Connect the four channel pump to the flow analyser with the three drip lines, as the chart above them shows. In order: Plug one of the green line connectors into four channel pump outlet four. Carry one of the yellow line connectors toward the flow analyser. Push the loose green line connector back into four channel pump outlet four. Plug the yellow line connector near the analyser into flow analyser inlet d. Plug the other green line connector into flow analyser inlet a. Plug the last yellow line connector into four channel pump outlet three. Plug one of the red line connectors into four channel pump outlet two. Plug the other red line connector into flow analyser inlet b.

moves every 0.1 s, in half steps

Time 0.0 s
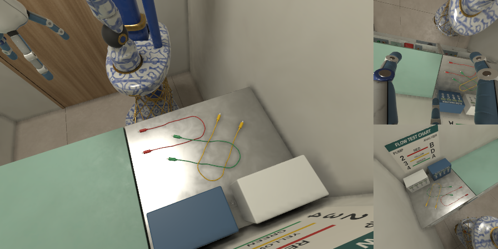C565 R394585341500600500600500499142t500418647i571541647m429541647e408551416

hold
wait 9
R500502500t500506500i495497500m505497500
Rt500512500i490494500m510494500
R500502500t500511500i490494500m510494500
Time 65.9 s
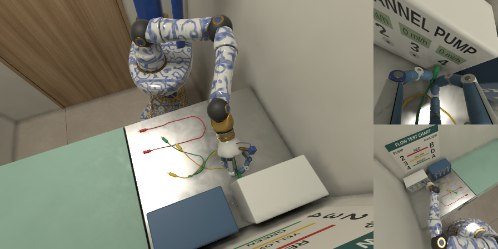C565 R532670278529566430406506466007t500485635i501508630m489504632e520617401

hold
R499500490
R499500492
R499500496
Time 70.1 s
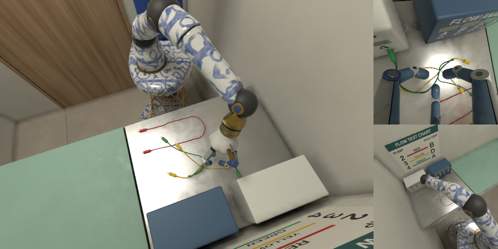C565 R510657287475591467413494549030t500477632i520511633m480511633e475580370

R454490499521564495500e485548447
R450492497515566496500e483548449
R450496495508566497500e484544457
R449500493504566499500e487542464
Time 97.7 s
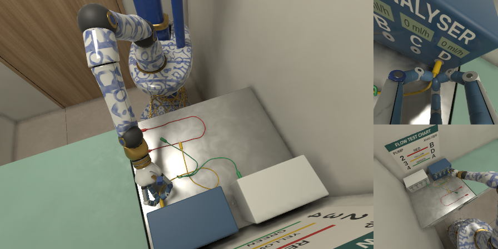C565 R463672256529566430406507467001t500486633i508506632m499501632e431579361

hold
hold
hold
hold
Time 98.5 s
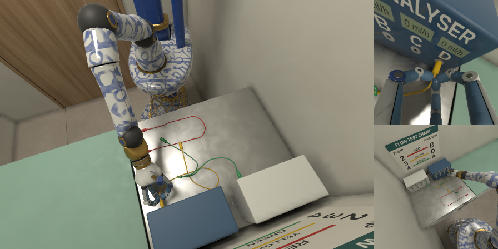C565 R463672256529566430406507467001t500486633i508506632m499501632e431579361

hold
hold
hold
hold
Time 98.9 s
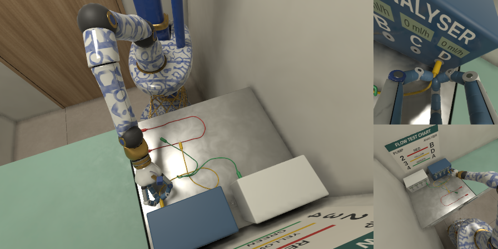C565 R463672256529566430406507467001t500486633i508506632m499501632e431579361

hold
hold
hold
hold
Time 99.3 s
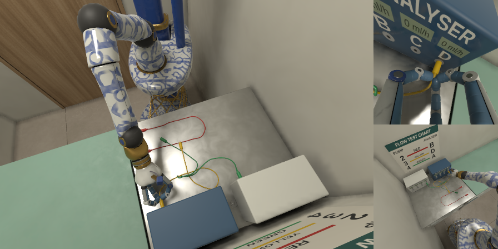C565 R463672256529566430406507467001t500486633i508506632m499501632e431579361

hold
hold
hold
hold
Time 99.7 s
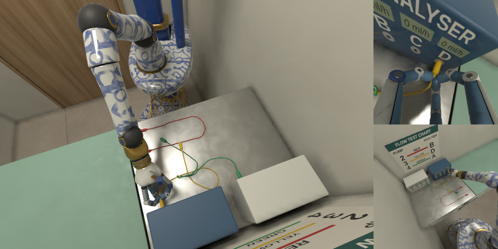C565 R463672256529566430406507467001t500486633i508506632m499501632e431579361

hold
hold
hold
hold
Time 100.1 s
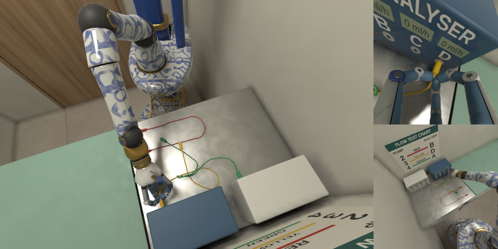C565 R463672256529566430406507467001t500486633i508506632m499501632e431579361

hold
hold
hold
hold
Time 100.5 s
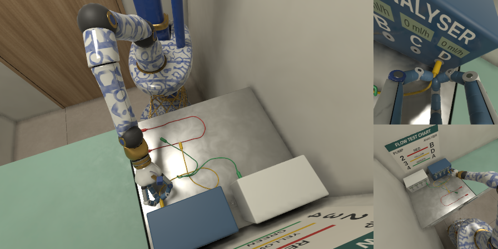C565 R463672256529566430406507467001t500486633i508506632m499501632e431579361

hold
hold
hold
hold
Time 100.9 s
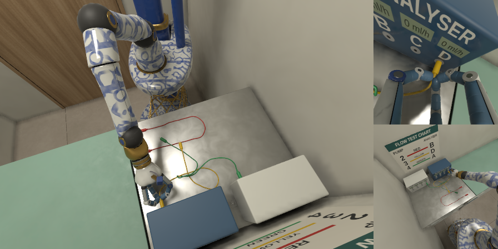C565 R463672256529566430406507467001t500486633i508506632m499501632e431579361

hold
hold
hold
hold
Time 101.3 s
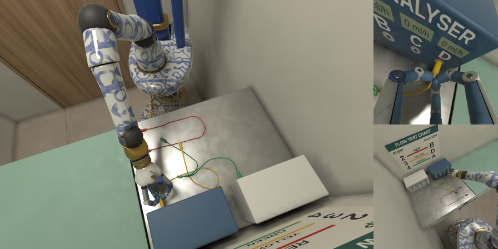C565 R463672256529566430406507467001t500486633i508506632m499501632e431579361

hold
hold
hold
hold
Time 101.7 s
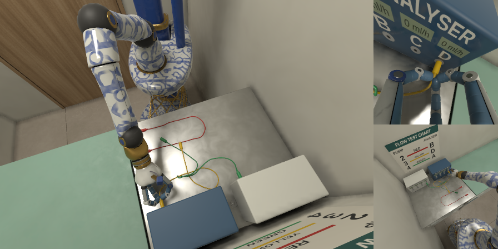C565 R463672256529566430406507467001t500486633i508506632m499501632e431579361

hold
hold
hold
hold
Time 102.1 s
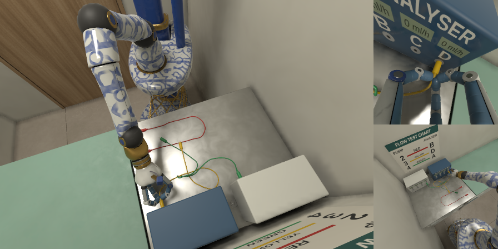C565 R463672256529566430406507467001t500486633i508506632m499501632e431579361

hold
hold
hold
hold
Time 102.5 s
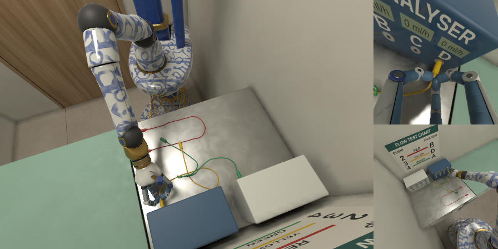C565 R463672256529566430406507467001t500486633i508506632m499501632e431579361

hold
hold
hold
hold
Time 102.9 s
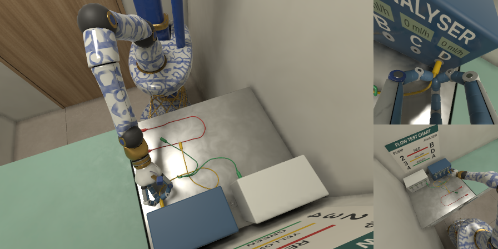C565 R463672256529566430406507467001t500486633i508506632m499501632e431579361

hold
hold
hold
hold
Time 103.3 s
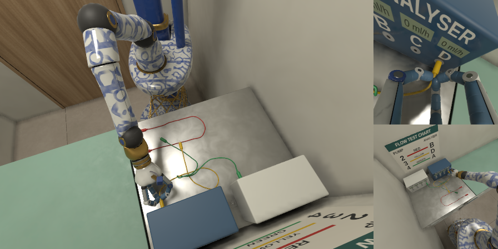C565 R463672256529566430406507467001t500486633i508506632m499501632e431579361

hold
hold
hold
hold
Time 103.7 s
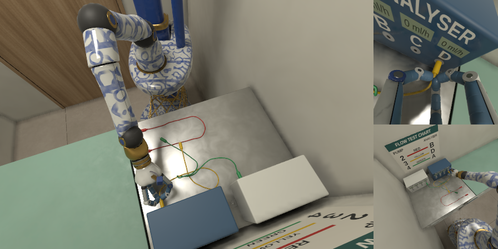C565 R463672256529566430406507467001t500486633i508506632m499501632e431579361

hold
hold
hold
hold
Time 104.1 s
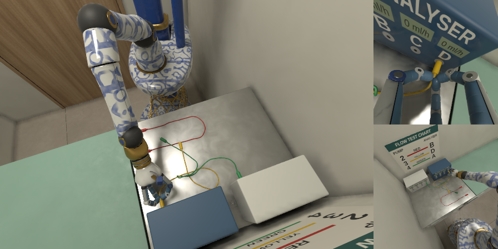C565 R463672256529566430406507467001t500486633i508506632m499501632e431579361

hold
hold
hold
hold
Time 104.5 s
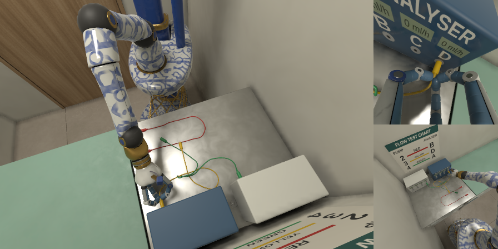C565 R463672256529566430406507467001t500486633i508506632m499501632e431579361

hold
hold
hold
hold
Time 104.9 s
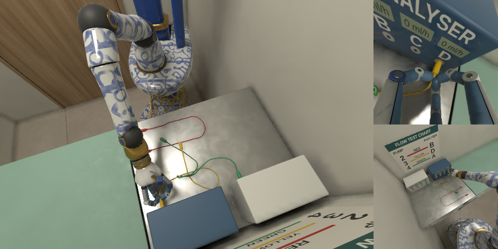C565 R463672256529566430406507467001t500486633i508506632m499501632e431579361

hold
hold
hold
hold
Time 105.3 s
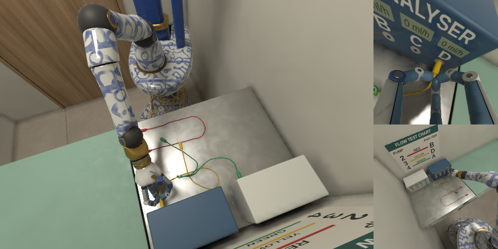C565 R463672256529566430406507467001t500486633i508506632m499501632e431579361

hold
Rt500514491
Rt500511492i489493490m511493489
Rt500502497i499499496m498501497
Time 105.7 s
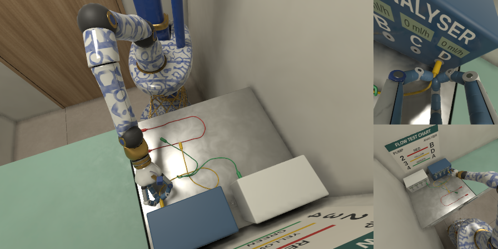C565 R463672256529566430406507467001t500486633i508506632m499501631e431579361

Rt500493499i510504500m485509500
Rt500491500i512506501m481510501
Rt500491501i510505502m480510502
Rt500496501m491505502
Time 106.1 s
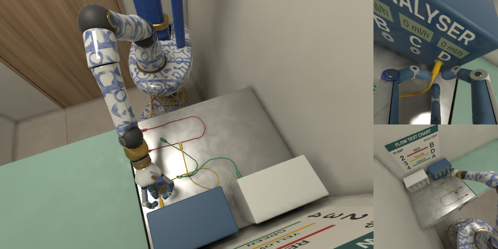C565 R463672256529565430406507467029t500477633i519511632m480511632e431579361

Rm497502501
Rt500501500
R497498506m501499500
R496492512500504500500
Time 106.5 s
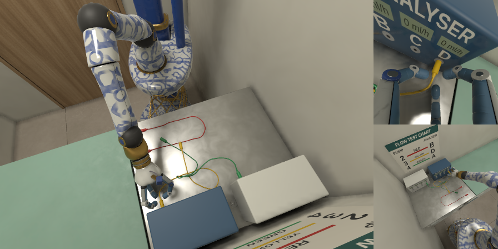C565 R462672257528566430406507468031t500477633i520512632m479512633e431578362

R495484520504512503500
R496478528507522505500
R497474534513534508500
R501470536521544509500
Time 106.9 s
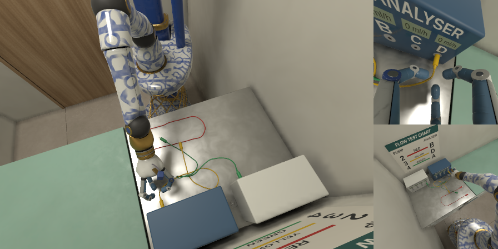C565 R461667263512572431401504487030t500477633i520512632m480511632e442572368

R503470539527552510500
R502472541531558509500
R506474541531560507500
R508478542530562502500
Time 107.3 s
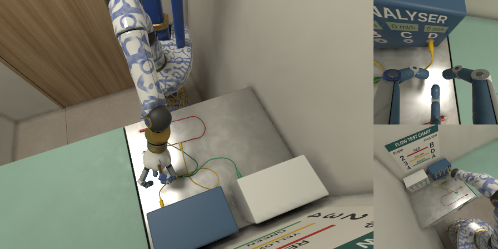C565 R461661273483585450405498530030t500477633i520512632m480511632e450569372

R508482544528564500500
R508484544527566498500
R508488544521566495500
R506490543517566494500e503524476
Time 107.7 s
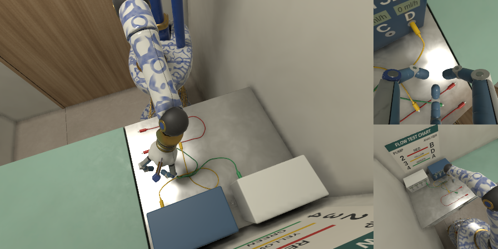C565 R462658283468592477429493570030t500477633i520512632m480511632e455572369

R506494545511568495500e496522475
R504498545507570497500e495516481
R505502547504568499500e494514483
R507504548502568498500e492512487
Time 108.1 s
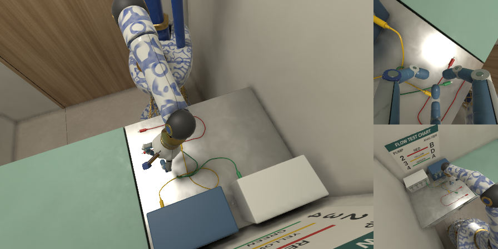C565 R464658294464593498472491596030t500477633i520512632m480511632e454575366

R505510549502570498500e488510488
R505516551502570500500e482510487
R506526555502568500500e472510486
R506534557502566498500e464508487
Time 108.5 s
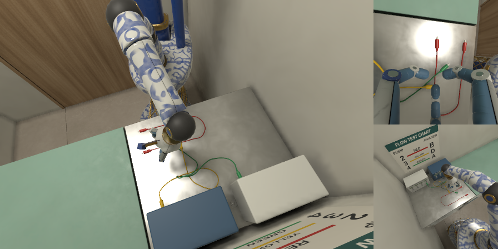C565 R465662306468593516523491597030t500477633i520512632m480511632e450577364

R504540553502552498500e467504491
R501546547502532500500e473504494
R501540533502516500500e479506493
R500528516
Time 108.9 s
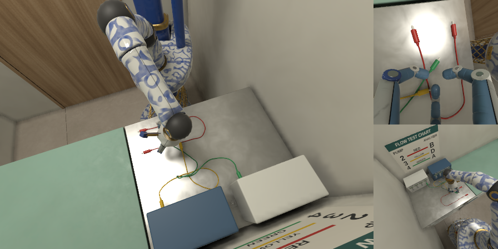C565 R466671315472593523543491590030t500477633i520512632m480511632e444577362

R499516506
hold
hold
hold
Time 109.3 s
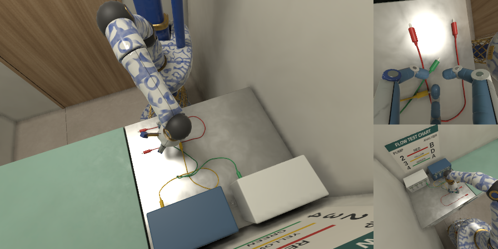C565 R466672315472593523543490590030t500477633i520512632m480511632e444578362

hold
hold
hold
hold
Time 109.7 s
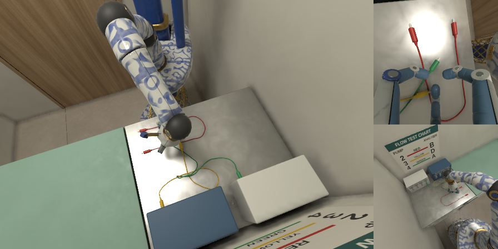C565 R466672315472593524543490590030t500477633i520512632m480511632e444578362

hold
R500502500
R497510504500504500500
R493518505500508500500
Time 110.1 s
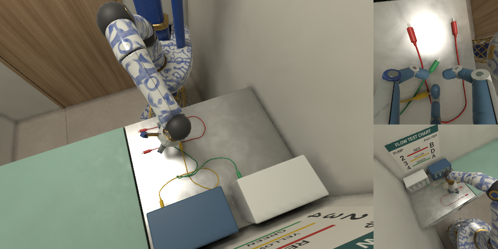C565 R465674316472593524545490589030t500477633i520512632m480511632e444578362

R489528505500510500500
R489536505500510498500
R493536505
R497530504
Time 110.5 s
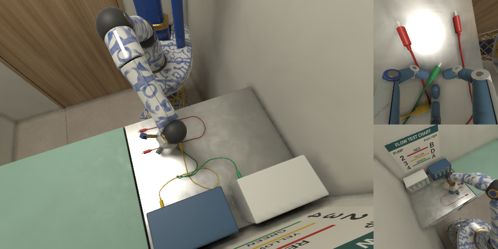C565 R464681317474593526549490586029t500477633i520512632m481511631e442580360

R500522502
R498518500
R498514502500500502500m496501504
R498510502t500499501
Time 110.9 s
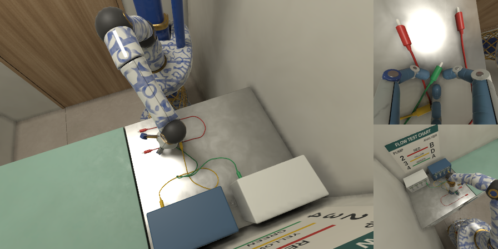C565 R464682316476594525550490586028t500478632i520512632m483511630e442580359

Rm494500505
Rt500498501m494500505
Rm493500506
hold
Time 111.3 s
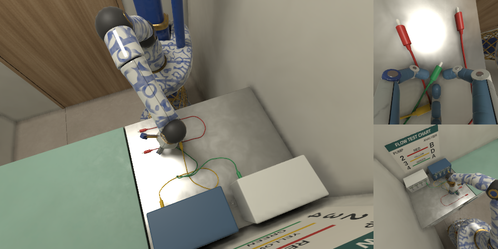C565 R464681316476594525549490586028t500477632i520512632m483511630e442580359

Rm492501507
R496510501t500504500i497498500m498499504
Rt500505500i496497500m501498503
R496510501t500505500
